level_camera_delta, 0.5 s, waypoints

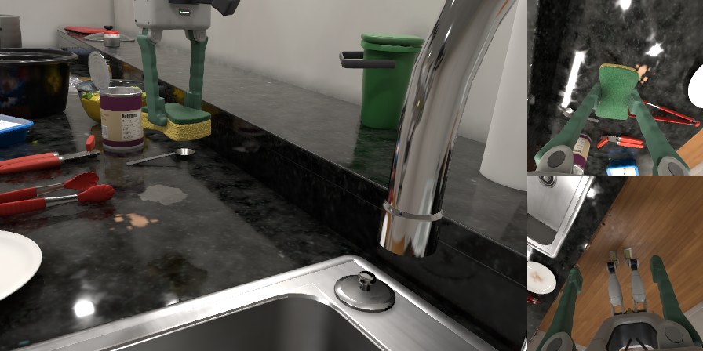R -309 28 -7, 0 100 0, -24 0 -97, 124. L -121 158 669, 0 100 0, -70 0 -72, 43. Camera 1213, 2 35 94, 100 -6 0

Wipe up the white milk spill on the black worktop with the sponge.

R500500500 L504483500500500500498
